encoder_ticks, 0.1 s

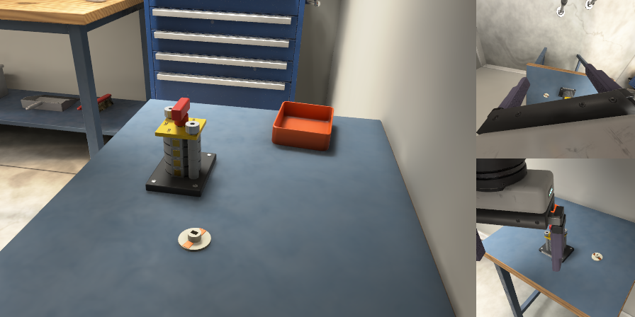R joints -2 108 55 125 54 106 45, 363 -283 315, 0 0 -100, -2 100 0, 110. Torso joints 614. Camera 627 -784 322, 23 84 -49, 97 -25 3
2025,3272,2677,3470,2665,3252,2563,110,614

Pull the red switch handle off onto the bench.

1954,3278,2721,3461,2694,3223,2588,70,614
